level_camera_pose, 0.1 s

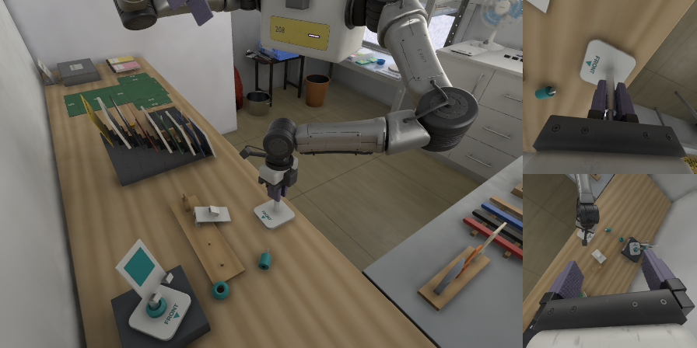R -135 106 627, 46 73 -50, -24 -44 -87, 94. L 46 527 546, -1 100 0, 67 1 74, 15. Camera 609, 0 65 76, 100 -1 0
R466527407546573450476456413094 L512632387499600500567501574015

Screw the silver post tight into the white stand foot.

L512632386499600500593501536006
